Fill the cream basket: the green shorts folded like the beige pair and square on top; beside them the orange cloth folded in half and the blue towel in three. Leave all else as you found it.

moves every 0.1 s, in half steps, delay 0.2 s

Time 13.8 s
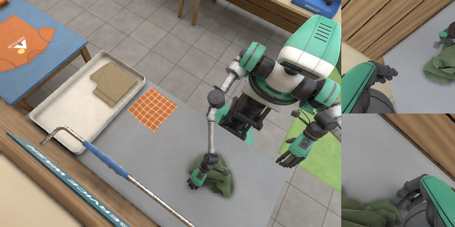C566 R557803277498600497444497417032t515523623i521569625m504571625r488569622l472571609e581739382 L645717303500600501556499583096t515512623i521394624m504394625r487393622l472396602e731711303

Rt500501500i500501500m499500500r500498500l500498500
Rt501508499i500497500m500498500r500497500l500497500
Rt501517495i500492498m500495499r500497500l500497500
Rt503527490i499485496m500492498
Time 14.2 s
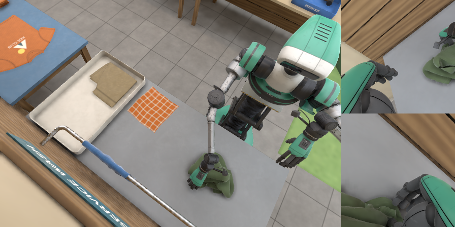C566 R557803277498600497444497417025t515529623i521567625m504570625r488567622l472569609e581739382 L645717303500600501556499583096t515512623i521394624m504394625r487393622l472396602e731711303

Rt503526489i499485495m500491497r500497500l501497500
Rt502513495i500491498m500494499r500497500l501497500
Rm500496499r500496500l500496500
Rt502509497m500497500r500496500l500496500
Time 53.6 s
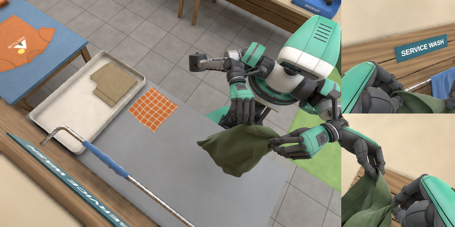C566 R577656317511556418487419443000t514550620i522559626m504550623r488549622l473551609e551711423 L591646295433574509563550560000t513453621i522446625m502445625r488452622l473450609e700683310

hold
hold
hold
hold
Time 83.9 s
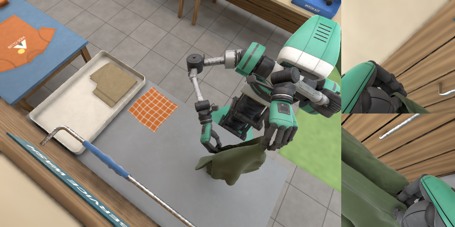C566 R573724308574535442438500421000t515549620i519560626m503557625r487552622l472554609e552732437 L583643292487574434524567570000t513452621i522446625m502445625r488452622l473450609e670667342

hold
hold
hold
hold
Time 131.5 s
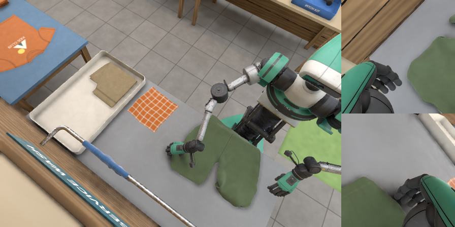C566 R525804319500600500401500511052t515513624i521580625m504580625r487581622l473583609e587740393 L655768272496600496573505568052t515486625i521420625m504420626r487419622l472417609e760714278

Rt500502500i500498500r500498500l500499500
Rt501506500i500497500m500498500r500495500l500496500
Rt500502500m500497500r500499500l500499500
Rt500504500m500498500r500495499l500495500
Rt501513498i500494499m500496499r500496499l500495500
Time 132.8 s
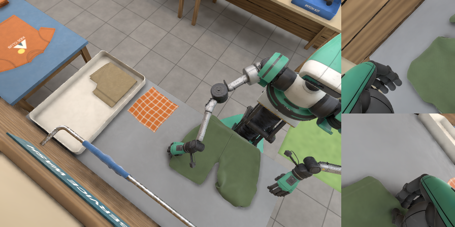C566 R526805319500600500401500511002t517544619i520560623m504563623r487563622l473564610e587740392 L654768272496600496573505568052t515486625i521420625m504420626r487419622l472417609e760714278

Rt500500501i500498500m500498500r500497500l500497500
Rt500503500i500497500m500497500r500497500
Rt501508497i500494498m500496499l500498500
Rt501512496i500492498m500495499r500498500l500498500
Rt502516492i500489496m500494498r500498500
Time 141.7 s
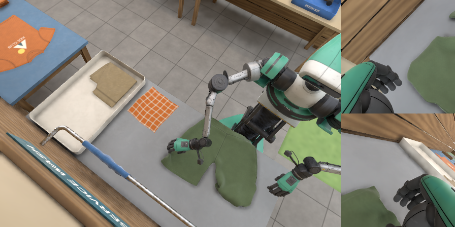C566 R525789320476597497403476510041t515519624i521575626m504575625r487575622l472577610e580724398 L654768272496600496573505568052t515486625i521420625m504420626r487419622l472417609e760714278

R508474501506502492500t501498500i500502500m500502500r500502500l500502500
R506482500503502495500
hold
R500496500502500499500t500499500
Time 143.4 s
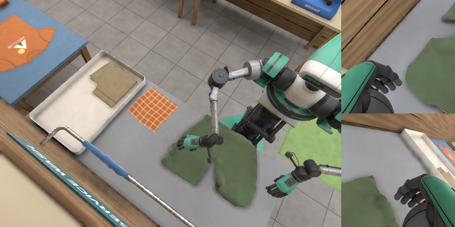C566 R541776321489599501401489511050t515514624i521579626m504580625r487580622l472582610e579718402 L653769270496600497580505560052t515486625i521420625m504420626r487419622l472417609e760715278

R561494503500500494500 L486508491500522500500
R565500504500502494500 L486508491500522500500
R571504505 L485510489499524498500
R575504503500502497500 L484510488499526498500
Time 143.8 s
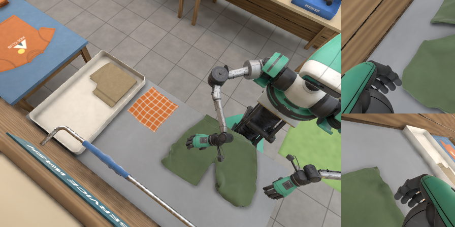C566 R555773322493600500401493511051t515514624i521580626m504580625r487581622l472582610e578717403 L650771268497600498589504546052t515486625i521420625m504420626r487419622l472417609e759715278

R581504504500502497500 L484510488500526500500
R586506504500502497500 L485508486500526500500
R592508505500502497500 L485510489500526500500
R595508505500502497500e509486468 L485512489502526499500
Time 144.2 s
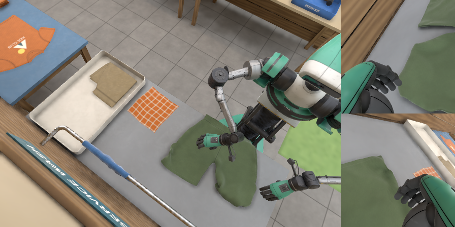C566 R569774322494600500401494512051t515514624i521580626m504580625r487581622l472582610e579717402 L647773266497600498595503531052t515486625i521420625m504420626r487419622l472417609e756716277

R597510505502502496500e513464460 L484512488502528499500
R597510505502502496500e519452452 L482512486500528500500
R599512506e525450446 L484512488500528500500
R599512506500502497500e535450437 L485514489500526500500
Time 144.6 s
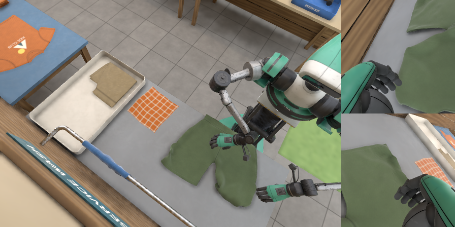C566 R592776323496600500401496514051t515514624i521580626m504580625r487581622l472582610e582713392 L643776263498600499600502509052t515486625i521420625m504420626r487419622l472417609e751717275

R597514505e541446437 L485514489499526498500
R596512503500502497500e548448437 L484514488499526498500
R595514505500502497500e548474439 L485514489500524500500
R593516506502502496500 L488516489502524499500
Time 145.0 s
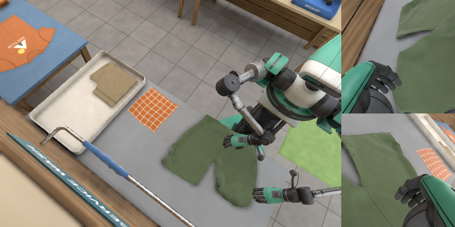C566 R613779324497600500401497515051t515514624i521580626m504580625r487581622l472582610e590702379 L639779260498600499599502490052t515486625i521420625m504420626r487419622l472417609e745719274

R587514506 L488512489500522500500
R582516503500502497500 L486516491500520500500
R576516502 L489516491499520498500
R572516503 L491516492499518498500
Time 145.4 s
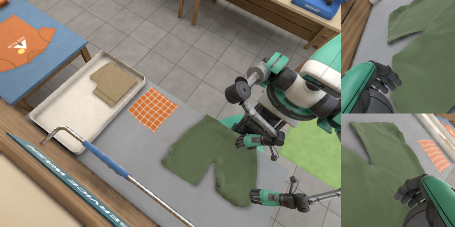C566 R632782325499600500401499516051t515514624i521580626m504580625r487581622l472582610e599704368 L637782258499600500596501474052t515486625i521420625m504420626r487419622l472417609e739722273

R564516503 L491514492500516500500
R555516502e532534472 L490516495500514500500
R545516503500502497500e517548483 L493516495500510500500
R537518502e514552488 L495516497500508500500e483502499
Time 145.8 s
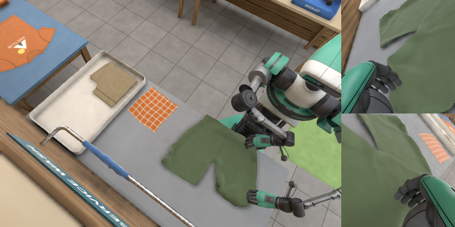C566 R645785325499600500401499517051t515514624i521580626m504580625r487581622l472582610e605707362 L635785257500600500593500463052t515486625i521420625m504420626r487419622l472417609e734724273

R525518502e510544494 L496516498500506500500
R517516501e507534496 L497512497
R508518501e503530500 L502518499
R503522500e500530503 L500520500
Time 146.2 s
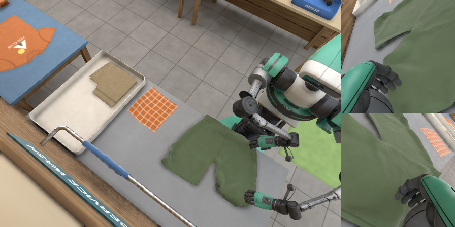C566 R653789325500600500402500518051t515514624i521580626m504580625r487581622l472582610e609719359 L633789256500600500590500456052t515486625i521420625m504420626r487419622l472417609e730725273

R500524500e498528504 L498522501
R498528501e501534504 L501530502
R500528500e498536507 L500530500
R500530500e501542510 L499530498
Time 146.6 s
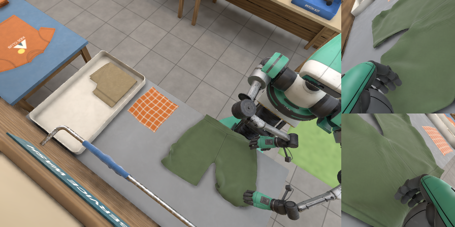C566 R654794325500600500402500518051t515514624i521580626m504580625r487581622l472582610e610723359 L634793256500600500590500456052t515486625i521420625m504420626r487419622l472417609e730727274

R500530500e501540510 L500532500
R500528500e502534509 L500528500
R501526502e502528506 L501524502
R501522502e502524506 L501522502
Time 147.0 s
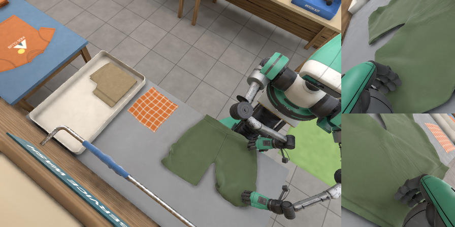C566 R653801325500600500402500518051t515514624i521580626m504580625r487581622l472582610e610733361 L634800255500600500590500457052t515486625i521420625m504420626r487419622l472417609e728730274

R500514500e501516504 L500516500
R500508500 L498508501
Ri500501500 L500504500
L500502500
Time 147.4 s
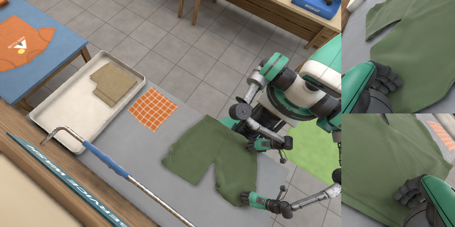C566 R653804325499600500402499518051t515514624i521579626m504580625r487581622l472582610e610737362 L634804255500600500590500456052t515486625i521420625m504420626r487419622l472417609e727732275

Lm500499499
hold
Rt500502500i500499500m500498501r500498500l501499500 Lt500498500i500502500m500502500r500503500l500502500
Rt500505500i500498500m500499500r500494500l501494500 Lt501493499i500503500r500506500l500506500
Rt500502500m500498500r500498500l500499500 Lt501485498i500507499m500504500
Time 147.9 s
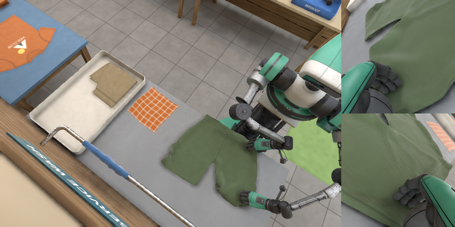C566 R653804325499600500402499518051t515514624i521579625m504580625r487581622l472582610e611737362 L634805256500600500590500456052t515486625i521420625m504420625r487419622l472417609e727732275

R503506500t500505500i500497500r500495500l500496500 Lt501481497i499510499m500505499r500505500l500505500
Rt500501500m500498501r500499500l500499500 Lt501487498m500506499r500505500l500504500
Rt500504500m500499501r500497500l500496500 L502502499t500495499i500505500m500505500r500506500l500506500
Rt501513498i500492499m500496500r500498500 Lt499501501m500504500r500506500l500506500
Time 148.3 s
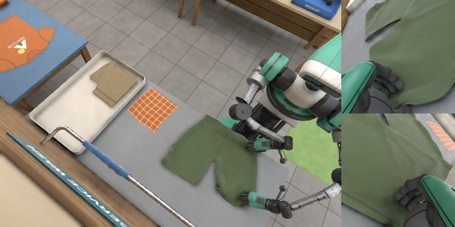C566 R653804325498600500402498518045t515518624i521578625m504578625r487575622l473578610e611737362 L633805256500600500590500456025t516468622i520430624m504426624r487427622l472425609e727732275

Rt502522495i500488498m500494499r500497500l500497500 L500502500t499504501r500505500l500505500
Rt501520495i500487498m500493499r500497500l500497500 Lm500502500
Rt500511497m500494500r500495500l500495500 Lt500504501i500498501m500501501r500500499l501500500
Rt499500501i500496500r500495500l500494500 Lt500506501i500496501m500499501r500496500l500496500
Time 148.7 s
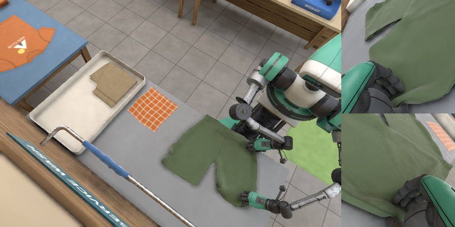C566 R653805325499600500402499518022t517535622i521570624m504574624r487572622l472574610e611737362 L634805256500600500590500456024t516470623i521432625m504429624r487432622l472431609e727732275

Rt499494503r500495500 Lt500508501i500496500m500497500r500494500l500494500
Rt499493503i500500501m500499501r500496500l500496499 Li500496500m500497500r500495500l500495500
Rt500494502r500497500 Ll500497500
Rt500496501l500498500 Lt500499501i500501501m500501501r500501500l500501500
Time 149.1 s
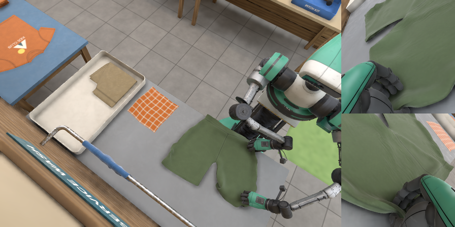C566 R653805325499600500402499518016t516536622i521566624m504569624r487566622l472568610e611737362 L634805256499600500590500456034t515477624i521429625m504428625r487428622l472427609e727732275

Rt500496501i500501501r500501500l500501500 Lt500494500i500502500m500500501r500505500l500505500
Rt500494501i500503501m500501501r500504500l500505500 Lt501487498i500506499m500502500r500505500
Rt500492501i500505501m500502501r500506500l500507500 Lt501484496i500508498m500504499r500505500l500505500
Rr500505500 Lt500491498i500505499r500504500
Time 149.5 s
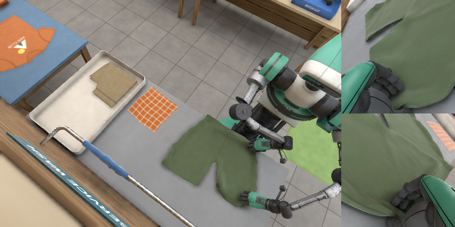C566 R653805325499600500402499518022t515530624i521566625m504569624r487565622l472567609e611737362 L634805256499600500590500456031t515475624i521429625m504428625r487430622l472428610e727732275

R500506500i500506501m500502501 Lt500499500i500501500m500502500l500503500
Lt499504502r500503500l500503500
Ri500506501 Lt499505502
Rt500502500i500502501m500499501r500498500l500498500 L499502498i500499501
Lt500503501r500499500l500499500
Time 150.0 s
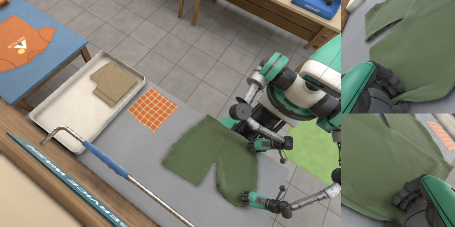C566 R654804325499600500402499518031t515523625i521568625m504570625r487571622l472573609e611737362 L634805256499600500590500456019t516467623i521435624m504431624r487435622l472434610e727732275

Rt500505499i500499500m501500500r500495500l500495500 Lt500505501i500498501m500500501r500497500l500497500
Rt500509498i500496499m500499500r500494500l500494500 Lt500506500i500497500r500496500l500495500
Rt500507499 Li500497500r500496500
Rt500502500i500499500 Lt500502500
Rt500501500i500499500l500499500 Lt500498500i500501500m500502500r500501500l500502500
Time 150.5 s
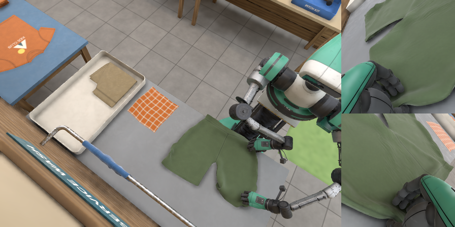C566 R653805325499600500402499518024t515529624i521567625m504569625r487566622l472568609e611737362 L633805256499600500590500456025t515473624i521434625m504432625r487433622l472431610e727732275

Rt500506498i500496499m500498500r500499500l500499500 Lt501493499i500502500m500501500r500505500l500505500
Rt501508498i500495499m500497500 Lt501485496i500506498m500503499r500505500
Rl500499500 Lt501481495i500509498m500505499r500504500l501504500
Rt500506498i500496499m500498500r500499500l500499500 Lt501484495i500509498m500505499
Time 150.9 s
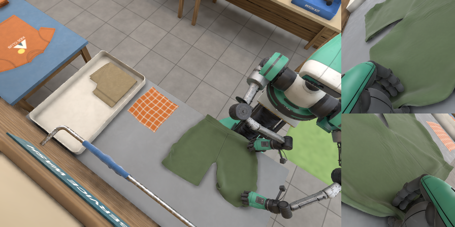C566 R653805325499600500402499518018t516533623i521565625m504568624r487563622l472565609e610737362 L633805256499600500590501456024t515472624i521433625m504433625r487433622l472432610e727732275

Rt501511496i500492498m500496499r500498500l501498500 Lt502484493i499509497m500506498r500502500l500502500
Rt501514494i500490497m500495499 Lt502484493i499510497m500507498r500503500l500503500
Rt502520490i499486495m501493498 Lr500503500
Rt502521489i499485495m501494498r500499500l500498500 Lt503482491i500513496m500506499r500503500
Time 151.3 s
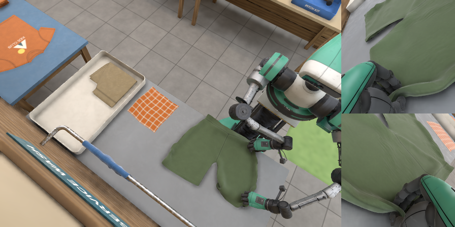C566 R653805325499600500402499518003t517543620i521560623m504563623r487561622l472563609e610737362 L633805256500600500590500456002t516456620i521440623m504438623r487438622l472436610e727732275

Rt503523488i499484494m500494498r500498500 Lt503478488i500516494m500507498r500503500l500502500
Rt503524487i500483494m500493498l500498500 Lt503477488i500517494m500508498r500503500l500503500
Rt503525486i500482493r500498500l500498500 Lt503475486i499518493
Ri500481493m501492498r500498500l500498500 Lt503474485i498519492m501508497r500502500l500502500
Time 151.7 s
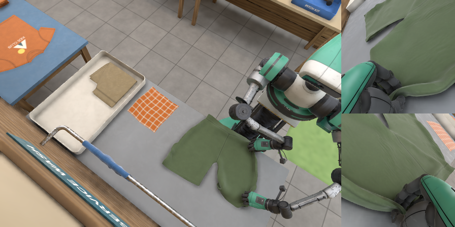C566 R653805325499600500402499518001t516544620i520560624m504561623r487560622l473561609e610737362 L633805256499600500590500456000t516455620i521440624m504441623r487441622l472439610e727732275

Rt503526486m500492497r500498500 Lt503473485i498520492m501509497r500503500l500502500
Ri498480493m500491497r500498500l500499500
Rt502527485i497480492r500498500l500498500 Li500521492
Ri498479492m501491497 Lt504472484i500522491m500509496r500502499l500501500
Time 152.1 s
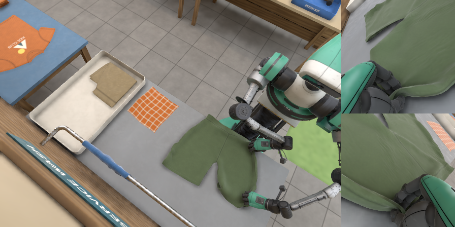C566 R653805325499600500402499518001t518544621i523560624m504560624r487558622l473559609e610737362 L634805256499600500590500456000t516455621i520440625m505442624r487443622l472442610e727732275

Rt503528484m501491496r500498500l500498500 Ll500501500
L500502500m500510496l500501500
R500504500499498498500t502529484i497479491m500490496 L498498501t505472484i494518492r500502500l500502500
R497500500 L497494500
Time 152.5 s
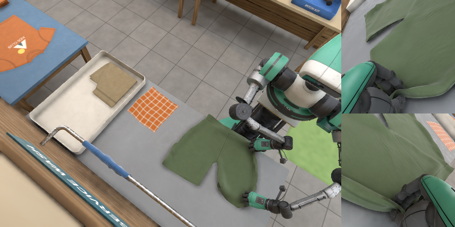C566 R653804325499600500402499518001t518544621i523559625m505559624r487556622l472557609e610737362 L633805256499600500590500456000t515454621i526444624m504442624r487445622l472444610e727732275

R494494502502496499500i497478491r500499499l500499500 L494488502
R493486504502496499500t503529483m500490496r500498499e489478499 L491480505t506473484i496519491m501511495
R491482505e489468496 L490474506i497520491r500501500
R490480506500496500500t503530483i499477490m501490496l500499500e489466499 L488472508m501512495
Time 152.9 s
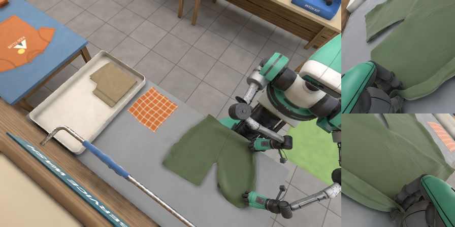C566 R653804325499600500401499516000t517544622i521560626m504559625r487555622l472556609e609735362 L633803256500600500590500456000t513453620i522443625m504442625r487446622l472445610e727731275

R487478506e489468502 L487472509
R487478509500496500500e486466502 L482470510
R482476510i504476490e484460503 L477464513500498500500
R480472510500498500500e483450505 L472458517i501521491
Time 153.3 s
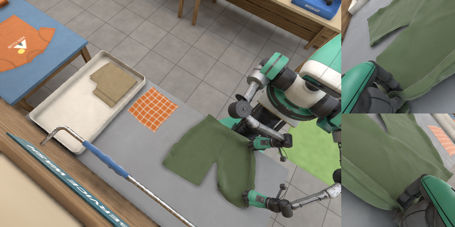C566 R651800326500600500401500514000t517546621i516560625m504558625r487554621l472555609e607729362 L631798258500600500590500456000t510453620i519442625m504440626r487447622l472445610e727729274

R478468511500496500500m500490495e484442506 L466452519500496500500
R476470515t500529483r501499500e484442509 L466454522r501501500l500501500
R473468515503498500500e481442514 L465450520500496500500t508473484m501514494
R472466514503498500500l500499500e483454517 L463450522500494500500
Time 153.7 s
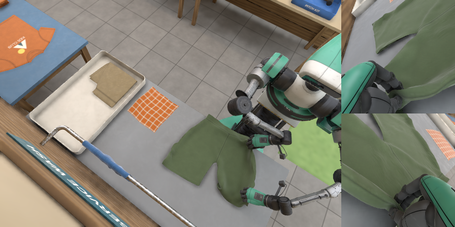C566 R646794329500600499401500511000t521545621i522560626m504557625r487553621l472555609e603716364 L624789261500600500591500458000t511452620i523445625m504440626r487447622l472445610e723725274

R473468515 L460450522500494500500m500514494
R476470515500496500500 L462452520500494500500
R476472515 L465456520
R478474511500498500500 L468458518500496500500t508473484r500501500
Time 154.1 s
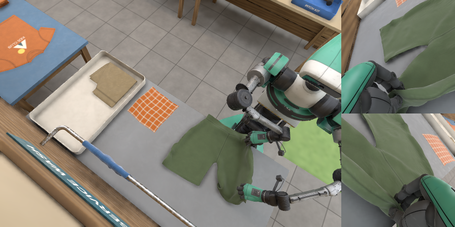C566 R641788331500600500400500510000t521546621i522561626m504557624r488553621l472554609e600710367 L617780265500600500592500461000t512452620i524445624m504440626r488448622l472446610e719721274

R482478510e483476520 L472464514500496500500
R485482510500498500500e492472515 L478470511500496500500
R488486508e496470511 L484478509
R493490504e504474505 L490484506
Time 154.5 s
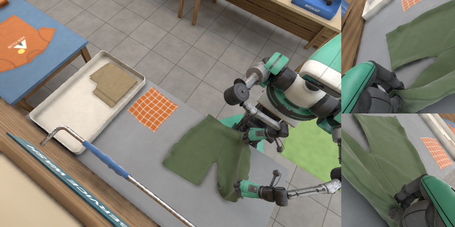C566 R636782334500600500400500508000t521546621i522561626m504557624r488552621l472554609e595704373 L610770269500600500594500465000t511452620i524445624m503441626r488448622l472446610e713717275

hold
L500498500500498500500
hold
hold
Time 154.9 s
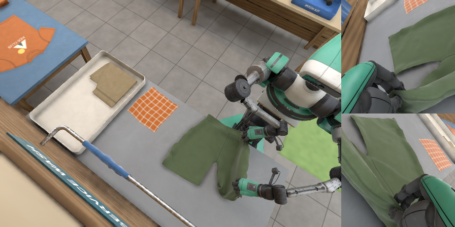C566 R635780335500600500400500507000t521546621i522561626m504557624r488552621l472554609e595700373 L608768270500600500594500465000t511452620i524445624m503441626r488448622l472446610e712715276

hold
hold
hold
hold
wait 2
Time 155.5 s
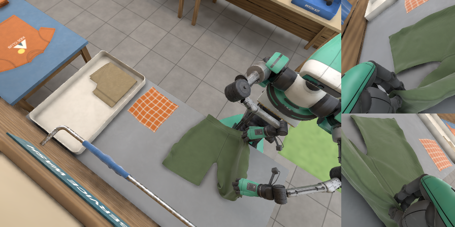C566 R635780335500600500400500507000t521546621i522561626m504557624r488552621l472554609e595700373 L608768270500600500594500466000t511452620i524445624m503441626r488448622l472446610e712715276

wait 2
B501498497
B506489487
B514475471
B521462455
B525453444
B526450441
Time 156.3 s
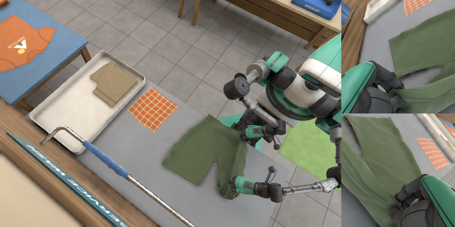C566 R630780338499600500401499511000t521546621i522561626m504557624r488552621l472554609e590700378 L600767274499600500593501462000t511452620i524445624m503441626r488448622l472446610e702716276

R498498504 B525453445
B520462455
B514475469
B506490486
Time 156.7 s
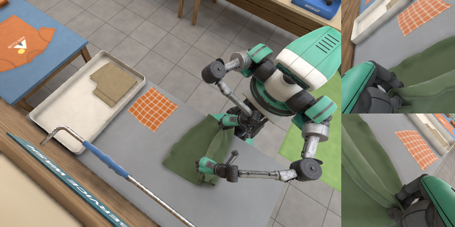C566 R594781360501600500404501529000t521546621i523561626m504557624r488552621l472554609e563700408 L553768302501600500584499446000t511452620i524445624m503441626r488448622l472446610e654715286

hold
hold
R506498498501500502500
hold
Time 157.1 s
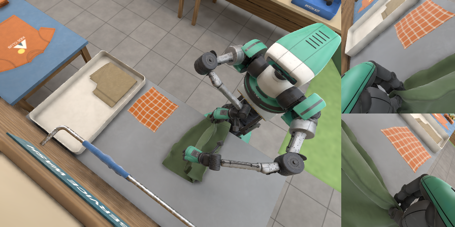C566 R589780365500600500405501533000t521546621i523561626m504557624r488552621l472554609e561700412 L546768309501600500582499443000t511452620i524445624m503441626r488448622l472446610e648715287

hold
hold
hold
hold
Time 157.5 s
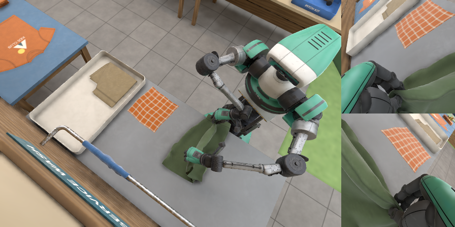C566 R589780364500600500405500533000t521546621i523561626m504557624r488552621l472554609e561700411 L546768308500600500582500443000t511452620i524445624m503441626r488448622l472446610e649715287

hold
hold
L498500501
R498500501e500492503 L497502503
